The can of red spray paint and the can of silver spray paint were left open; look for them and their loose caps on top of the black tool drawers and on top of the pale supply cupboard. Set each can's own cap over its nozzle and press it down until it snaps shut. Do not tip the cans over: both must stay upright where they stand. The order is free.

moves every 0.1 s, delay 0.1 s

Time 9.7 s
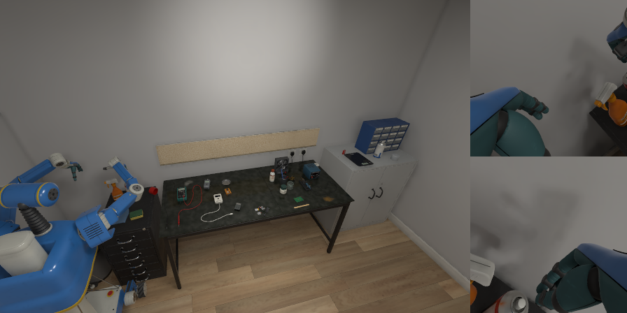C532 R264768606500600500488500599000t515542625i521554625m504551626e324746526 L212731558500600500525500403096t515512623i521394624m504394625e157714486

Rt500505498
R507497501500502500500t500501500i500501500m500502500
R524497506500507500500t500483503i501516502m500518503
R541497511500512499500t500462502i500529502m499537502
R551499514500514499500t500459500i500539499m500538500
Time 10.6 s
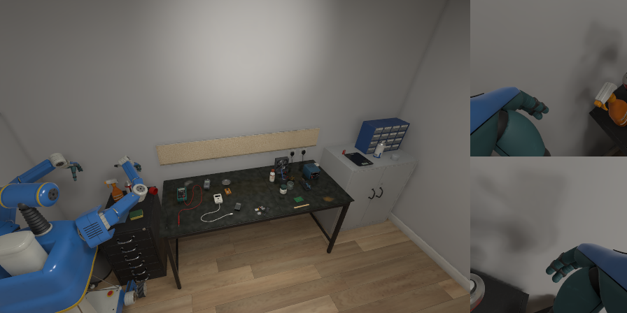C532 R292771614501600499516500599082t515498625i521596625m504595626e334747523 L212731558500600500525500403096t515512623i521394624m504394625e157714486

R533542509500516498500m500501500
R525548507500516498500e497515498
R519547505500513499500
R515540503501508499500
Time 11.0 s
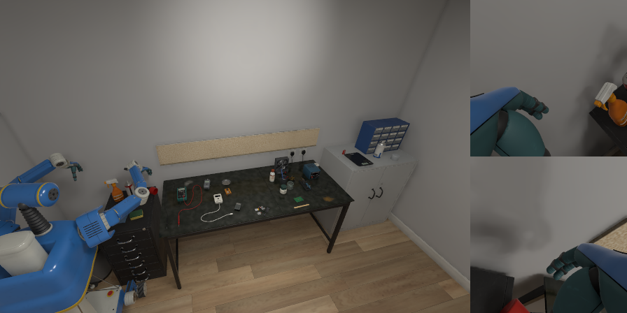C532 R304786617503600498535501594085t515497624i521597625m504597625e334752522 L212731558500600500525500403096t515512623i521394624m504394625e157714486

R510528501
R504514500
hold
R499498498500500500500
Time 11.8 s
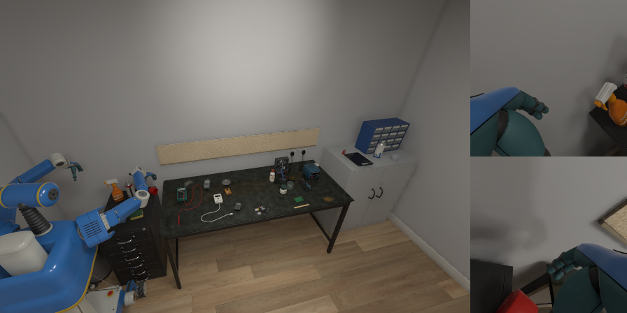C532 R308799619503600499541500591085t515497624i521597625m504597625e334756521 L212731558500600500525500403096t515512623i521394624m504394625e157714486

R501531498
R501544498
R500544498
R501538498
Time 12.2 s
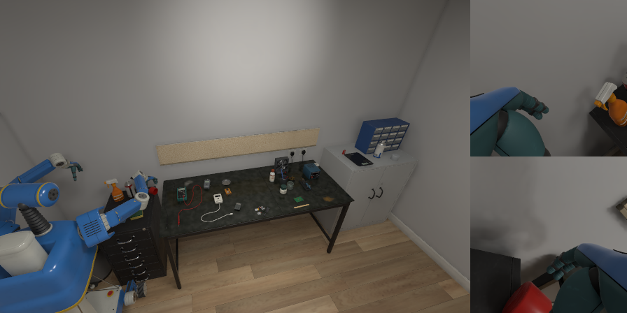C532 R309812619503600498541500591085t515497624i521597625m504597625e333761520 L212731558500600500525500403096t515512623i521394624m504394625e157714486

R500528498
R501514498
R499505498500499500500
hold
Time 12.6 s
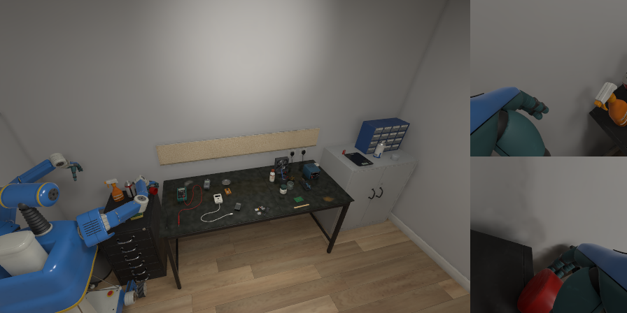C532 R309823618503600499541500591085t515497624i521597625m504597625e330766519 L212731558500600500525500403096t515512623i521394624m504394625e157714486

hold
hold
R500497499
hold
R500497499
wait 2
Rt500506500i500494500m500495500
hold
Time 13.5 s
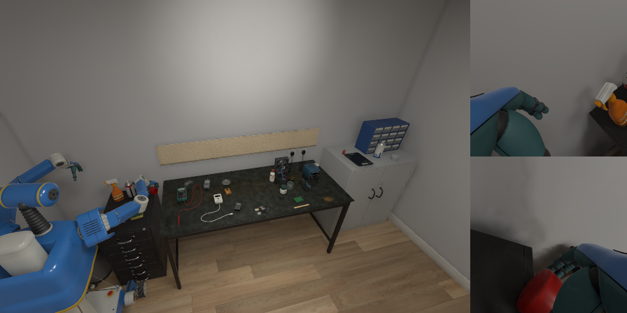C532 R309823618503600498540500591083t515498624i521595625m504596625e330766519 L212731558500600500525500403096t515512623i521394624m504394625e157714486

Rt500506500i500494500m500495500
Rt500506500i500494500m500495500
Rt500506500i500494500m500495500
Rt500506500i500494500m500495500
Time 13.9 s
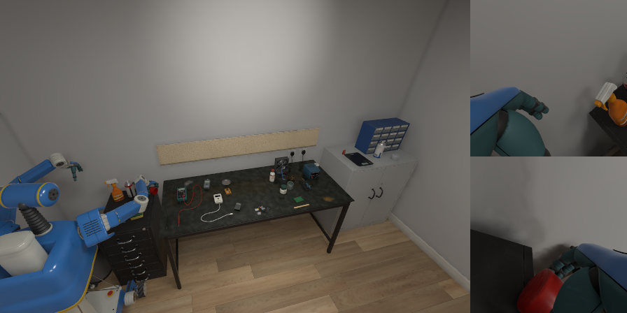C532 R309823618503600498540500591067t515506624i521587625m504589625e330766519 L212731558500600500525500403096t515512623i521394624m504394625e157714486

Rt500505500i500494500m500495500
Rt500500501i500499500m500495500
Rm500495500
Rt500505500i500498500m499500500
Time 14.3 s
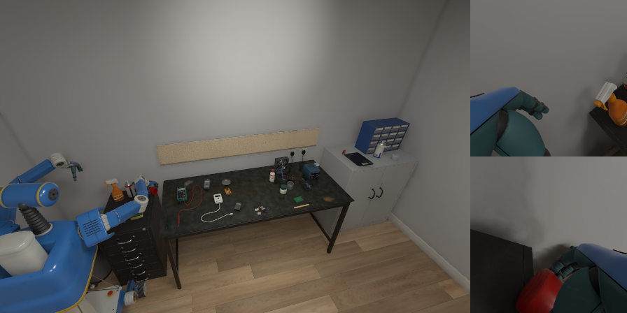C532 R309823618503600498540500591063t515506625i521585625m504584625e330766519 L212731558500600500525500403096t515512623i521394624m504394625e157714486

Rt500511499i500495500
Rt500514499i500493500m500499500
R499489498501500501500t500511499i500492500m501496499
R499474497501500502500m501495499
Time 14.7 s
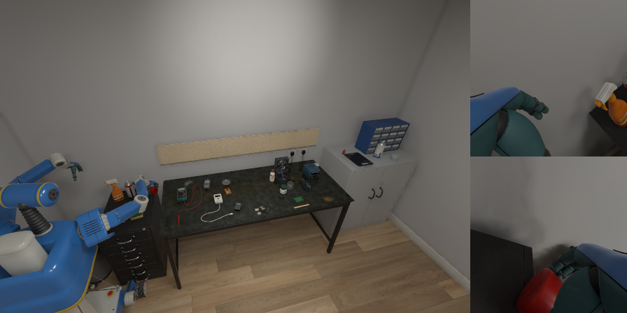C532 R309822618503600499540500591061t515510624i521585625m504586625e331766519 L212731558500600500525500403096t515512623i521394624m504394625e157714486

R497465495502499506500i499491500
R495468491503497512500t501511500e525494492
R491478486504495517500
R488486482505495519500
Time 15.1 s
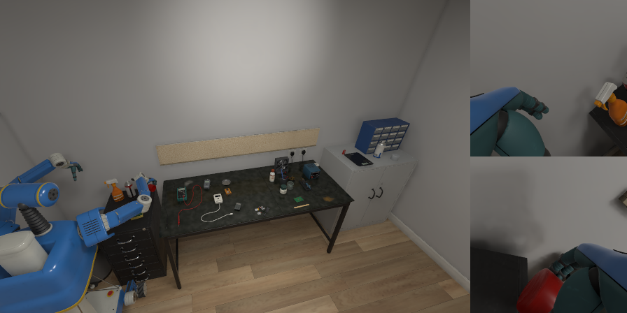C532 R307811616488599503537502593061t515509624i521584626m504585625e341764515 L212731558500600500525500403096t515512623i521394624m504394625e157714486

R485492480505495520500
R484496479505495520500
R484498479504495520500
R483499479504495520500
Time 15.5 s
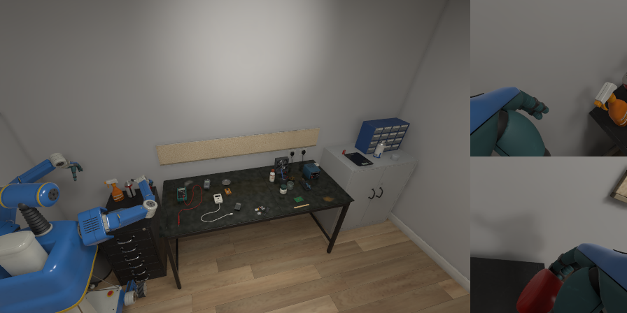C532 R299809608462592508530504595061t515509625i521584626m504585625e351770506 L212731558500600500525500403096t515512623i521394624m504394625e157714486

R483499480505495519500
R483500479505495519500
R483500479505495519500
R483501479505495520500
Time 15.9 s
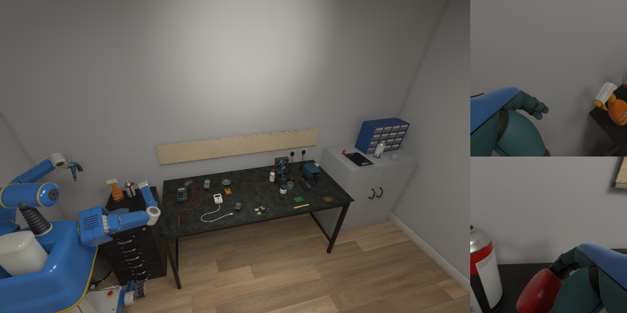C532 R293809601441580510523505597061t515509625i521584626m504585625e355775500 L212731558500600500525500403096t515512623i521394624m504394625e157714486

R483501479505495520500
R483501480504495520500
R482504480504495520500
R484508482505495519500
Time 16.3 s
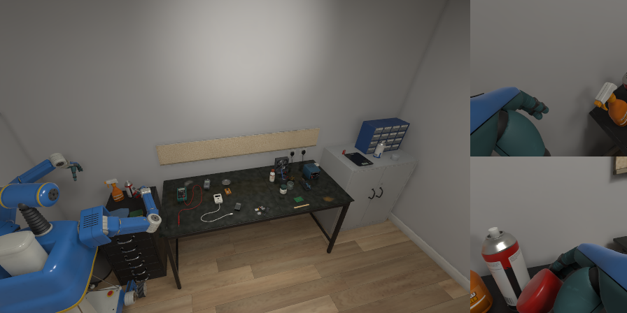C532 R284809592419558510514503599060t515509625i521584626m504585625e357785489 L212731558500600500525500403096t515512623i521394624m504394625e157714486

R487516484505496516500
R491523489503498513500
R494524493502499508500
R496521497
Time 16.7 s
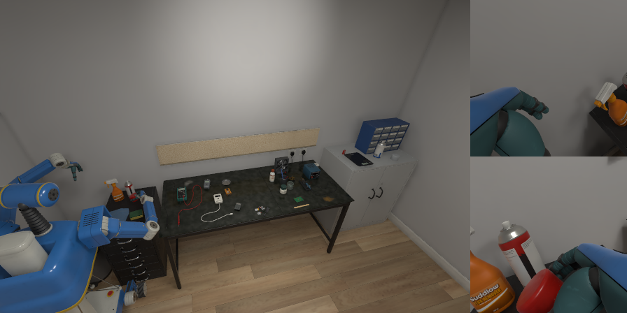C532 R280817588409541509510500600060t515509625i521584626m504585625e352794482 L212731558500600500525500403096t515512623i521394624m504394625e157714486

R500514498
R504509498
R507506498
R508505499
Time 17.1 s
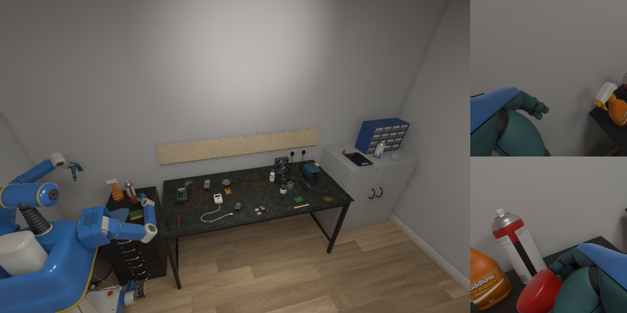C532 R281822588409541509510500600060t515509625i521584626m504585625e350797481 L212731558500600500525500403096t515512623i521394624m504394625e157714486

R506505498t501512499i500493499m499497500
R503503498
hold
hold
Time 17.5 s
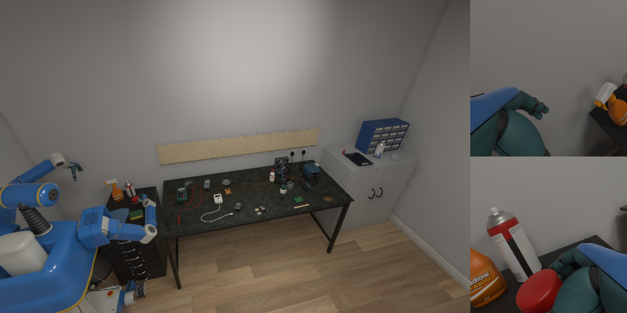C532 R283823587409541509510500600060t517509624i521584625m504585625e350797480 L212731558500600500525500403096t515512623i521394624m504394625e157714486

Rt499508500i500494500m500497500
Rt500503500i500498500m500499500
Rt500499500i500501500m500501500
Rt500497500i500503500m500503500
Rt500495500i500505500m500505500
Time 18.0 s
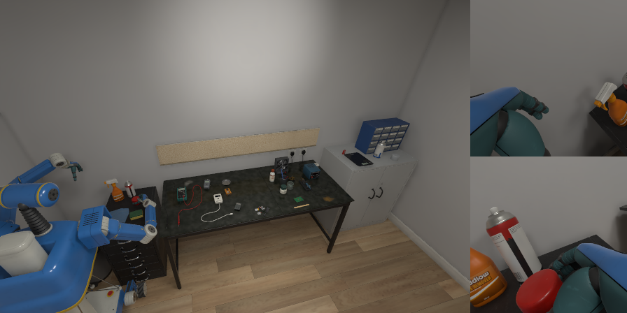C532 R283824587409541509510500600062t517508624i521585625m504586626e350797480 L212731558500600500525500403096t515512623i521394624m504394625e157714486

Rt499491500i500509500m500508500
Rt499494500i500506500m500505500
hold
R500497500500500499500
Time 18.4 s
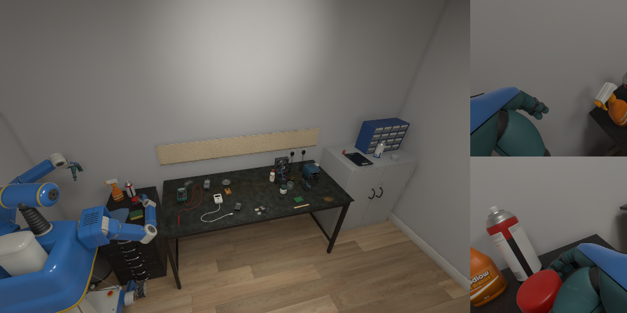C532 R283824587409541509510500600078t516500625i521594625m504593626e350797480 L212731558500600500525500403096t515512623i521394624m504394625e157714486

R501491499500500495500e512486506
R503485499499499490500
R503482499499499485500
R501485499498500482500
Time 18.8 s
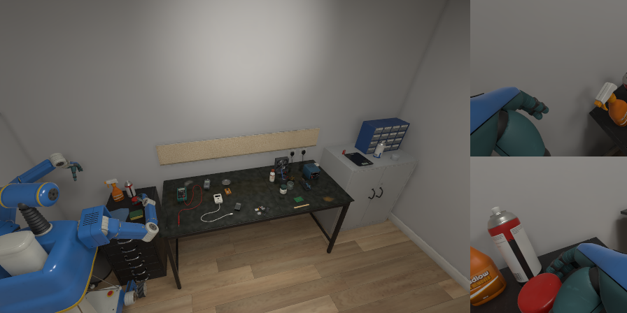C532 R284821587413549508509500600078t516500625i521594625m504593626e356789483 L212731558500600500525500403096t515512623i521394624m504394625e157714486

R500486499499500481500
R500487499499500481500
R500488499498500481500
R500487499498500481500
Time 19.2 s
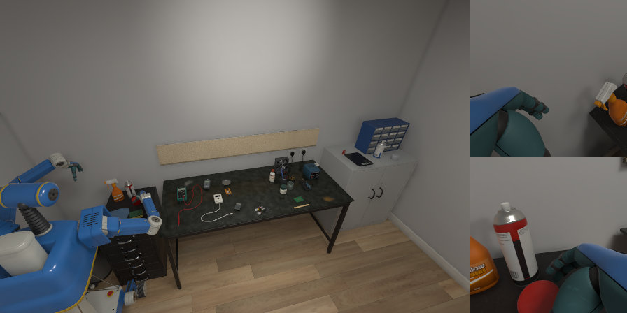C532 R285817587429570507509500600078t516500625i521594625m504593626e360781488 L212731558500600500525500403096t515512623i521394624m504394625e157714486

R499487499498500481500
R498488499499500481500
R498487499499500481500
R497488499498500481500
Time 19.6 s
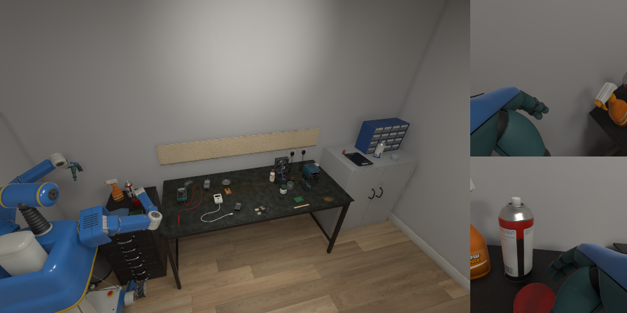C532 R286814587446584505509500600078t516500625i521594625m504593626e359777493 L212731558500600500525500403096t515512623i521394624m504394625e157714486

R495488500498500481500
R493489500499500481500
R492489500499500481500
R491490500498500481500
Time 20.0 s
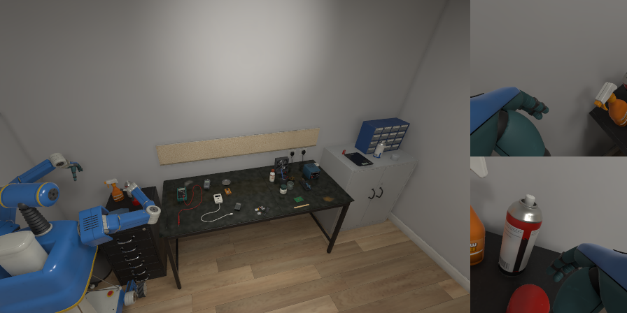C532 R285810587470595503509500600078t516500625i521594625m504593626e355772501 L212731558500600500525500403096t515512623i521394624m504394625e157714486

R490491500498500481500
R490493500498500482500
R493495499499499488500
hold
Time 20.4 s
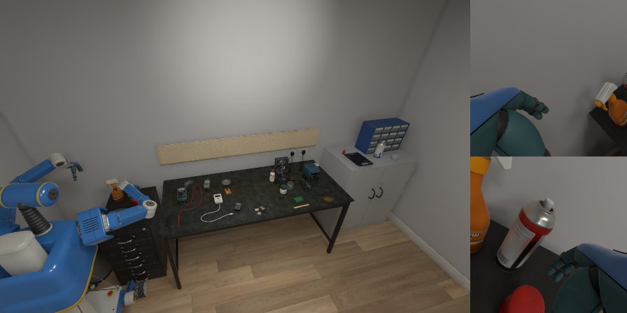C532 R282808588495600500510500600078t516500625i521594625m504593626e347768509 L212731558500600500525500403096t515512623i521394624m504394625e157714486

R500499499500500499500
hold
hold
hold
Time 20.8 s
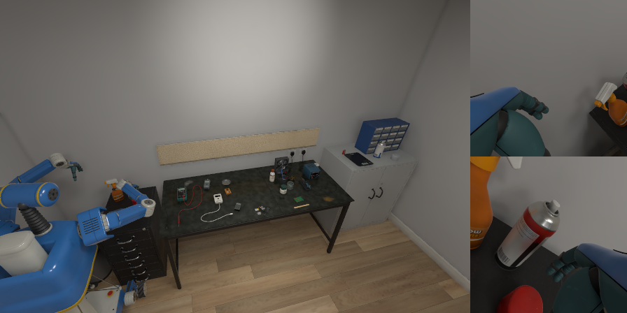C532 R282807588500600500509500600078t516500625i521594625m504593626e345768511 L212731558500600500525500403096t515512623i521394624m504394625e157714486

hold
R499499498
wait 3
R500510499t500497500i500503501m500504500
R500522499
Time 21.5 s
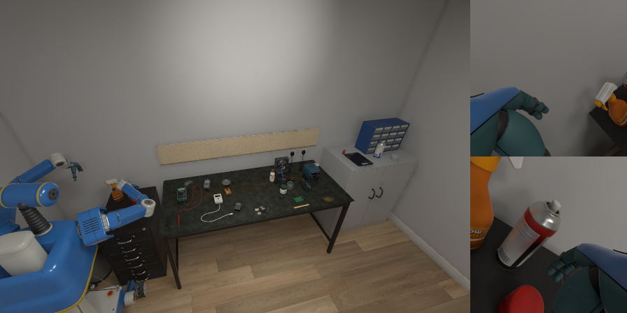C532 R282808588500600500509500600079t516500625i521594625m504593626e345768510 L212731558500600500525500403096t515512623i521394624m504394625e157714486

R501531498i500502500
R500530499e498510496
R500528498
R499520499
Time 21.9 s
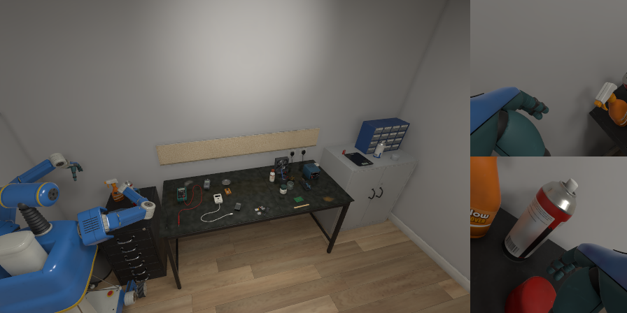C532 R282819587500600499509501600084t515497625i521596626m504597626e345772509 L212731558500600500525500403096t515512623i521394624m504394625e157714486

R500512499
hold
hold
hold
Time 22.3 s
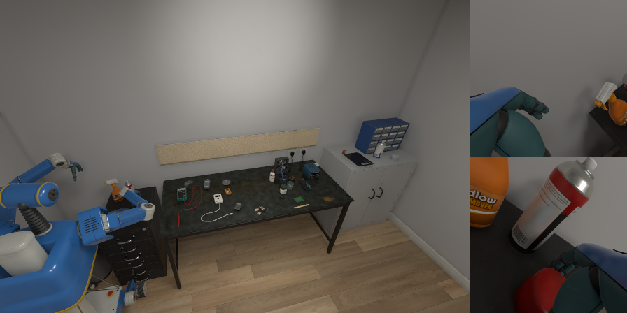C532 R282825588500600500509500600085t515497625i521597625m504597626e344774508 L212731558500600500525500403096t515512623i521394624m504394625e157714486

Rt500505500i500495500m500496500
hold
R499498499i500495500m500496500
Rt499504500i500495500m500495500
Rt499504500i500495500m500495500
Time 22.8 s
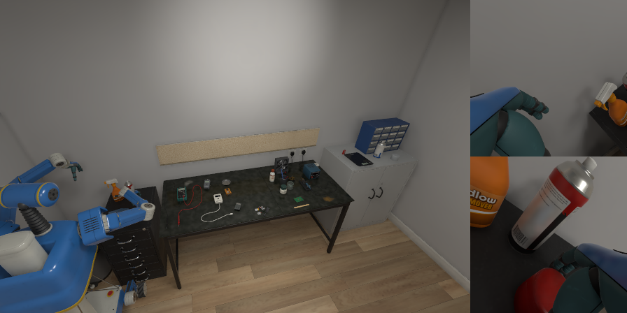C532 R282825588500600500509500600075t516502625i521591625m504592626e344774508 L212731558500600500525500403096t515512623i521394624m504394625e157714486

Rt500504500i500495500m500495500
Rt500504500i500495500m500495500
Rt500504500i500495500m500495500
Rt500504500i500495500m500495500
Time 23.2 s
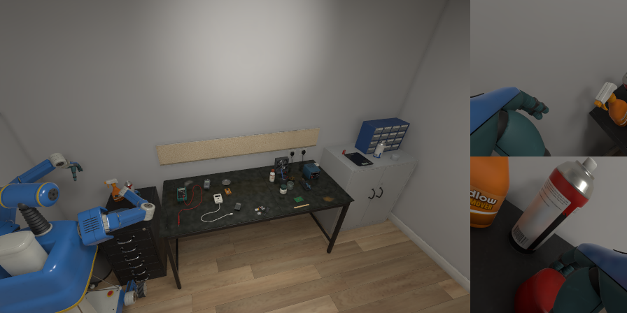C532 R282825588500600500509500600064t515507625i521585625m504586626e344774508 L212731558500600500525500403096t515512623i521394624m504394625e157714486

Rt500499500i499500500m500495500
Ri500501500m500495500
Rt500504500i500498500m500500499
Rt500510500i500495500m500500499
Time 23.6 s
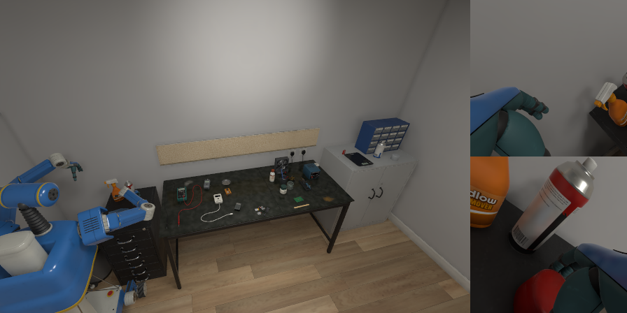C532 R282825588500600500509500600063t515505624i521584625m504582626e344774508 L212731558500600500525500403096t515512623i521394624m504394625e157714486

Rt500511500i500494500
R500489499t500509500m500497500
R500472499i500494500
R499456500
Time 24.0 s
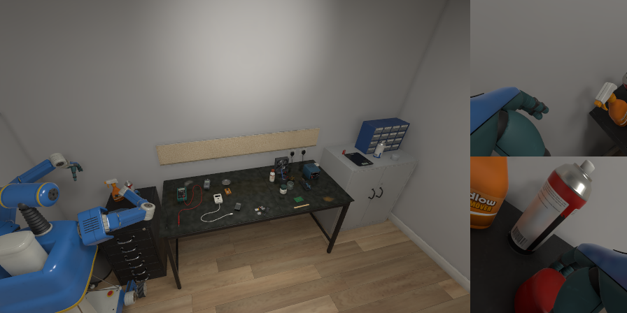C532 R282822588500600500509500600060t515508625i521583625m504583625e344774508 L212731558500600500525500403096t515512623i521394624m504394625e157714486

R498446501500499500500t501508500
R496442502500498500500
R496441502500496499500e500473512
R495441503500494499500
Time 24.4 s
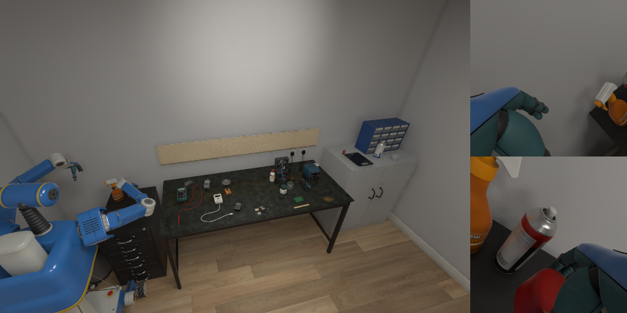C532 R281799589500600500506500600060t515508625i521583626m504583625e345764513 L212731558500600500525500403096t515512623i521394624m504394625e157714486

R494442505500493500500
R490445510500494500500
R484450518500494500500
R476459525500494500500
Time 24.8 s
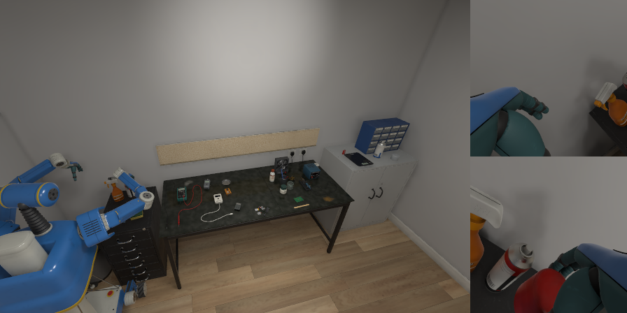C532 R278780592500600500499500600060t515508625i521583626m504583625e343756517 L212731558500600500525500403096t515512623i521394624m504394625e157714486

R470469532500494500500
R469481533500494500500
R472490529501495500500
R481496520501497500500
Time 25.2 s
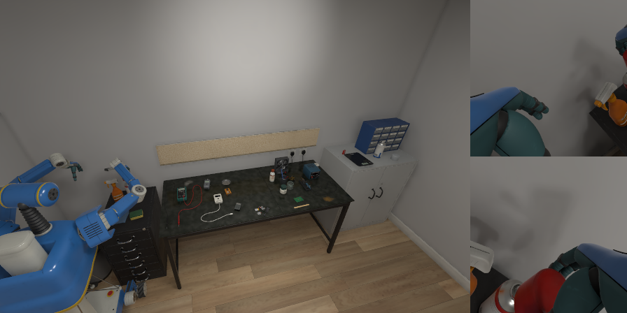C532 R266769606500600499489501599060t515508625i521583626m504583625e325747526 L212731558500600500525500403096t515512623i521394624m504394625e157714486

R491498510
hold
hold
hold
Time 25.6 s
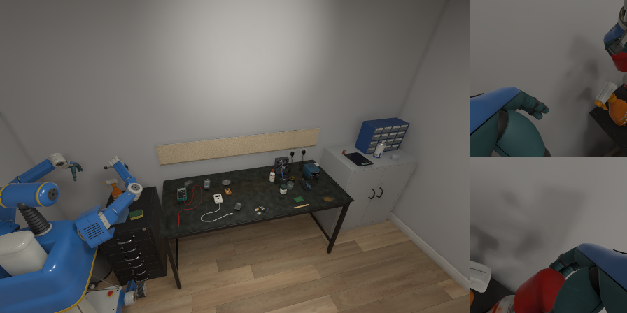C532 R264769609500600500488500599060t515508625i521583626m504583625e322746527 L212731558500600500525500403096t515512623i521394624m504394625e157714486

hold
hold
R500509498t501518499i499488499m501494499
R500521498t502532495i499479497m501489498
R500529498t503541490i499473494m501486497
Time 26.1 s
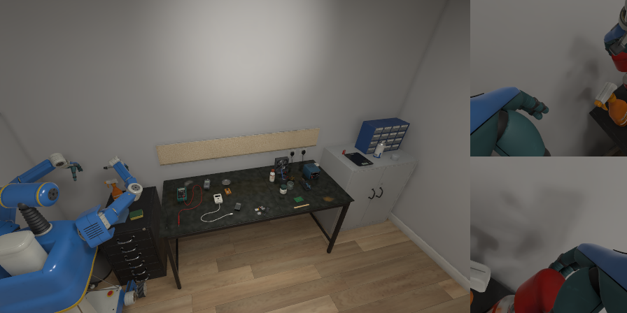C532 R264771609500600500489500599059t515508625i521583626m504582625e322748526 L212731558500600500525500403096t515512623i521394624m504394625e157714486

R499528499t503541490
R499526499t503541490i499472494m500485497e502511497
R499521499
R500515499
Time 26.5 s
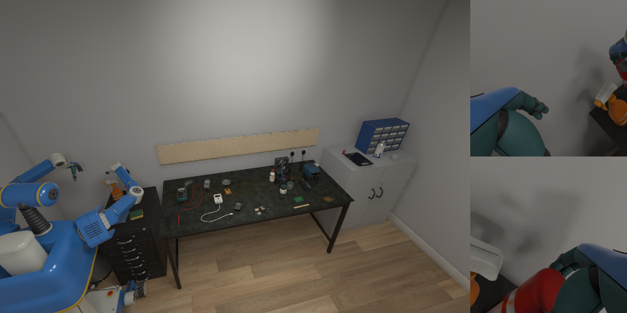C532 R264783609500600500488500599058t515510625i521582625m504582625e323753525 L212731558500600500525500403096t515512623i521394624m504394625e157714486

R500511499
R500508499
R500509498
R500509498
